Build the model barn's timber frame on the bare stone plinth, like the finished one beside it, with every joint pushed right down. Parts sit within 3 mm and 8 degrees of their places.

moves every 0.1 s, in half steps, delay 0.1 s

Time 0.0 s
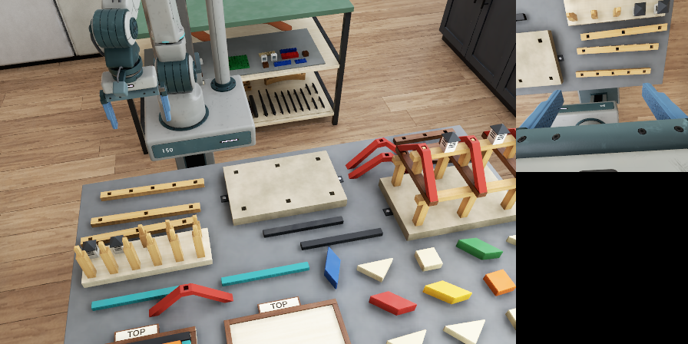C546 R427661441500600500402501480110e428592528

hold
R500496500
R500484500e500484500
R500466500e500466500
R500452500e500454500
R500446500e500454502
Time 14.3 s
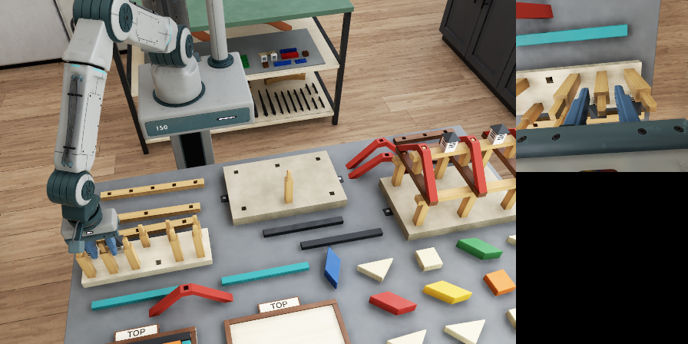C546 R403718388501600500402500480034e417604456

R500534502
R500516500
hold
hold
R500498500500498500466
hold
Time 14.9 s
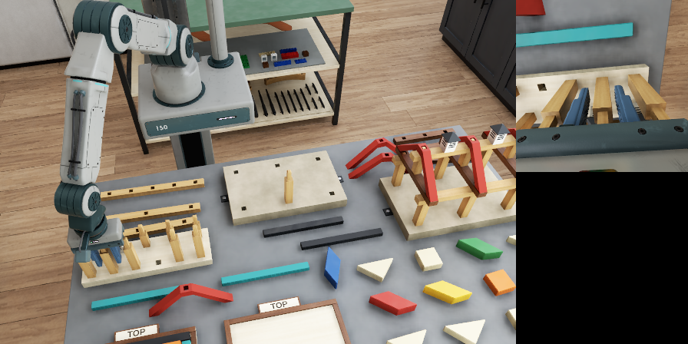C546 R403725388500600500402500480034e416608453

R498500500500500500500
hold
hold
hold
R500484500
R500464500
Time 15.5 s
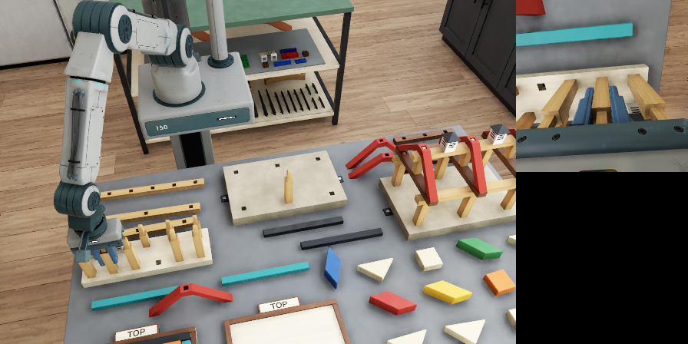C546 R403725388501600500402501480019e416608453

R500432500
R500408502
R502386502
R506376504
R512372506
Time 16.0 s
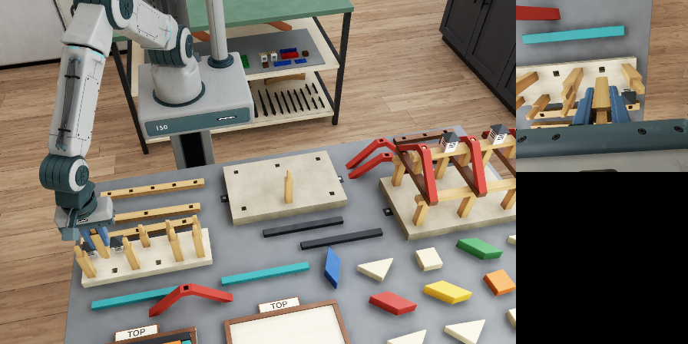C546 R403703388500600499402500480019e417599460

R518376510
R526396516
R536424524
R558458540
R582484556
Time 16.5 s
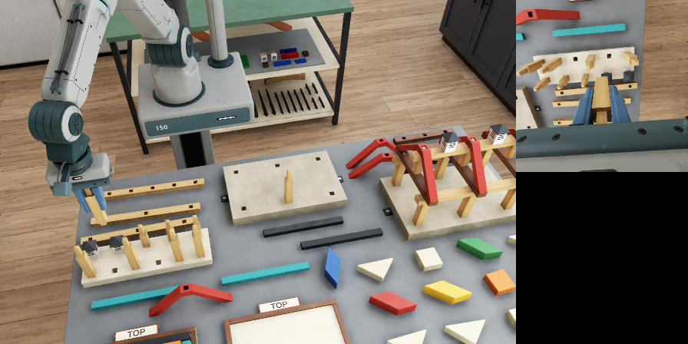C546 R409677392500600499402500480019e422587472

R600504568
R606514572
R606520574
R606520574
R606522572
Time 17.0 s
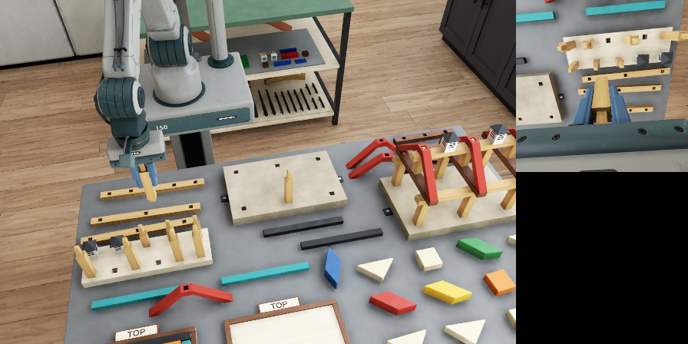C546 R435679410500600500402500480019e431578486

R606522572
R606524572
R606522572
R606522572
R606522572
